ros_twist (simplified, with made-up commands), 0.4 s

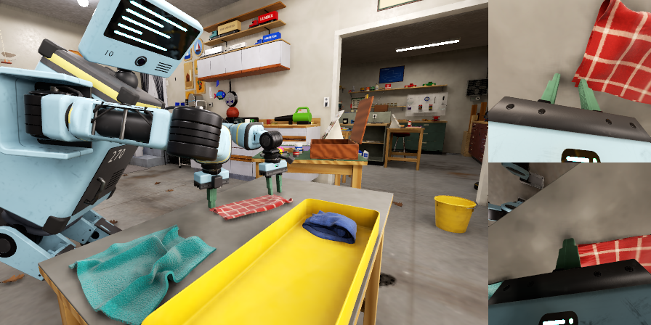R 403 -35 14, -5 8 -100, 84 55 0, 0. L 654 81 15, 7 -3 -100, -88 -47 -5, 36. Base. Camera 449 -815 302, 9 98 -18, 100 -9 -2

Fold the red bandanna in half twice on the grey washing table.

right_twist: {linear: {x: 0.000, y: 0.000, z: 0.000}, angular: {x: 0.00, y: 0.00, z: 0.00}}
right_gripper: {position: 0.000}
left_twist: {linear: {x: 0.008, y: 0.004, z: 0.000}, angular: {x: 0.00, y: 0.00, z: 0.00}}
left_gripper: {position: 0.036}
cmd_vel: {linear: {x: 0.000, y: 0.000}, angular: {z: 0.000}}
